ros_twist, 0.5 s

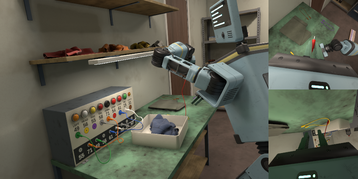R 512 -30 93, 7 85 -52, -100 8 0, 30. L 546 2 370, 57 -41 -71, -58 -81 0, 11. Base. Camera -611 1023 560, 88 -42 -20, -45 -89 -10

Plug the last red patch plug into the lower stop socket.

right_twist: {linear: {x: 0.005, y: 0.031, z: -0.025}, angular: {x: 0.01, y: 0.01, z: 0.00}}
right_gripper: {position: 0.030}
left_twist: {linear: {x: 0.058, y: 0.030, z: 0.107}, angular: {x: 0.00, y: 0.01, z: 0.00}}
left_gripper: {position: 0.000}
cmd_vel: {linear: {x: 0.000, y: 0.000}, angular: {z: 0.000}}
